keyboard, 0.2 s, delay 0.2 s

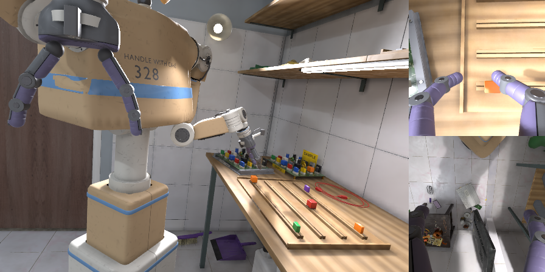R -160 65 335, 0 100 0, 98 0 18, 126, tips 0 -74 146, 0 74 147. L 269 310 1075, 51 86 10, 18 1 -98, 39, tips 0 28 146, 0 -27 146. Base. Camera 1204, 2 19 98, 99 -11 0

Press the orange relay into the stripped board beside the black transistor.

L> a1 f1 s5 e1 x1
